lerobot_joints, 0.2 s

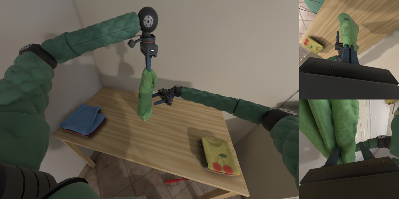R joints 72 27 -90 92 -15 66 -98, 652 133 1094, -67 74 -3, -74 -67 0, 62. L joints 97 46 -77 116 102 -104 -164, 671 166 1307, 0 0 -100, 82 57 0, 2. Torso joints 788. Base. Camera 148 23 1555, 73 19 -66, 25 -97 0
{"right_j1.pos": 72.4, "right_j2.pos": 27.4, "right_j3.pos": -90.3, "right_j4.pos": 92.0, "right_j5.pos": -14.8, "right_j6.pos": 66.1, "right_j7.pos": -98.1, "right_grip.pos": 56, "left_j1.pos": 96.5, "left_j2.pos": 46.4, "left_j3.pos": -76.6, "left_j4.pos": 115.6, "left_j5.pos": 101.6, "left_j6.pos": -104.0, "left_j7.pos": -164.5, "left_grip.pos": 2, "t1.pos": 787.9, "forward.pos": 0.0, "left.pos": 0.0, "turn_left.pos": 0.0}

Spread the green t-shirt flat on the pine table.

{"right_j1.pos": 72.9, "right_j2.pos": 25.4, "right_j3.pos": -90.5, "right_j4.pos": 89.4, "right_j5.pos": -15.2, "right_j6.pos": 71.7, "right_j7.pos": -98.2, "right_grip.pos": 56, "left_j1.pos": 96.5, "left_j2.pos": 46.4, "left_j3.pos": -76.6, "left_j4.pos": 115.6, "left_j5.pos": 101.7, "left_j6.pos": -104.0, "left_j7.pos": -164.5, "left_grip.pos": 0, "t1.pos": 787.9, "forward.pos": 0.0, "left.pos": 0.0, "turn_left.pos": 0.0}
